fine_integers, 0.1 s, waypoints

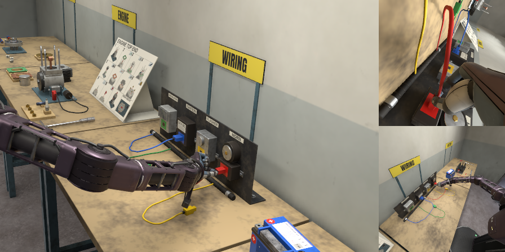R 670 -249 860, 95 3 -31, -3 100 -1, 0, tips 14 31 104, 14 45 105, 5 37 59, -8 34 52, -18 34 47. Base. Camera 5 -1223 1468, 47 80 -37, 87 -49 6
67005,-24912,86038,-340,18880,166,0,1394,3108,10353,1384,4456,10491,543,3651,5853,-841,3403,5230,-1791,3354,4733,0,0,0

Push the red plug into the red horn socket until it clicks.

67590,-24892,86050,-303,18917,228,127,1293,2515,10404,1333,5215,10540,544,3628,5991,-813,3440,5273,-1721,3352,4626,25,12,8
